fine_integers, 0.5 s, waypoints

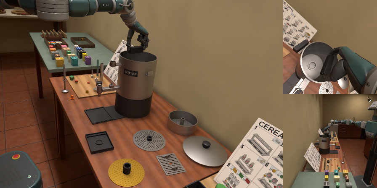R 593 -471 379, 0 1 -100, 99 -13 0, 74, tips 15 4 125, 24 93 126, 7 93 125, -10 43 56, -22 42 51. Base. Camera -171 -1206 656, 68 58 -45, 69 -71 12
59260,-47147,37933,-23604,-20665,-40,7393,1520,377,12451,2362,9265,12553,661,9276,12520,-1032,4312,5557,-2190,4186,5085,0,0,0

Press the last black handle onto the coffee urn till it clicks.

59445,-57935,36142,-24976,-19036,-10,5940,1697,3674,12044,2259,7727,12570,630,7518,12319,-1009,4260,5562,-2148,4181,5081,-3,0,2
